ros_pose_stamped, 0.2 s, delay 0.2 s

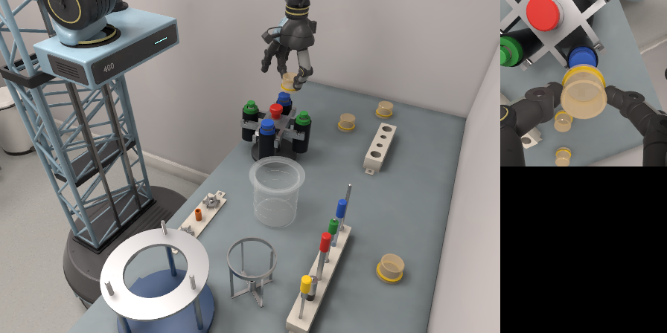R 555 257 214, -1 0 -100, -87 50 1, 40, tips 0 -33 175, 30 96 176, 0 31 177, -30 94 176. Base. Camera 977 -676 746, -39 65 -65, 86 51 0
pose: {position: {x: 0.5547, y: 0.2571, z: 0.2142}, orientation: {x: 0.502, y: -0.865, z: -0.003, w: 0.006}}
gripper: {position: 0.0403}
thumb: {thumb_x: 0.0000, thumb_y: -0.0328, thumb_z: 0.1752}
index: {index_x: 0.0303, index_y: 0.0958, index_z: 0.1762}
middle: {middle_x: 0.0000, middle_y: 0.0308, middle_z: 0.1774}
ring: {ring_x: -0.0303, ring_y: 0.0942, ring_z: 0.1760}
base: {forward: 0.0000, left: 0.0000, turn_left: 0.000}

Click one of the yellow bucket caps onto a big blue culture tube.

pose: {position: {x: 0.5473, y: 0.2382, z: 0.1900}, orientation: {x: 0.502, y: -0.865, z: 0.001, w: 0.013}}
gripper: {position: 0.0256}
thumb: {thumb_x: 0.0000, thumb_y: -0.0028, thumb_z: 0.1642}
index: {index_x: 0.0303, index_y: 0.0959, index_z: 0.1762}
middle: {middle_x: 0.0000, middle_y: -0.0152, middle_z: 0.1564}
ring: {ring_x: -0.0303, ring_y: 0.0943, ring_z: 0.1759}
